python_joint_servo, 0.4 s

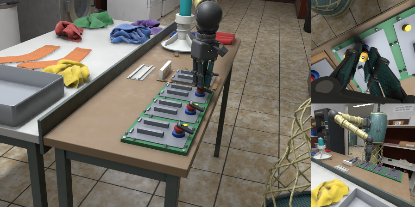R joints 94 49 55 124 -107 -63 -24, 550 -189 66, -1 1 -100, 98 21 -1, 17. Torso joints 776. Camera 1073 864 515, -29 -86 -42, -95 30 5
arm.servo_j([1.637, 0.861, 0.967, 2.170, -1.859, -1.091, -0.420])
arm.gripper.move(0.017)
torso.move(0.776)

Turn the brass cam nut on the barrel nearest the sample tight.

arm.servo_j([1.569, 0.883, 1.047, 2.169, -1.883, -1.149, 0.416])
arm.gripper.move(0.000)
torso.move(0.778)
